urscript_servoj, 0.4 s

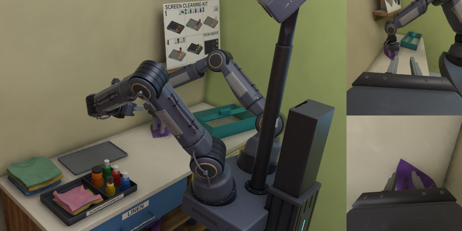R joints -15 59 -6 69 -17 58 -71, 587 -97 33, 0 0 -100, 100 3 0, 40. L joints 32 23 18 99 47 73 -120, 466 158 264, 12 -94 -31, -99 -13 0, 32. Torso joints 503. Base. Camera -549 1070 854, 61 -68 -41, -72 -69 7
servoj([-0.2588, 1.0225, -0.1097, 1.2084, -0.3008, 1.0044, -1.2331]) # right
rq_move(161) # right
servoj([0.5610, 0.4062, 0.3203, 1.7230, 0.8216, 1.2789, -2.0865]) # left
rq_move(181) # left
set_torso([0.503])
set_base([0.000, 0.000, 0.0000])

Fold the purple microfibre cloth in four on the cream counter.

servoj([-0.2997, 1.0442, -0.1696, 1.1572, -0.2315, 1.0355, -0.9615]) # right
rq_move(168) # right
set_base([0.000, 0.000, 0.0001])
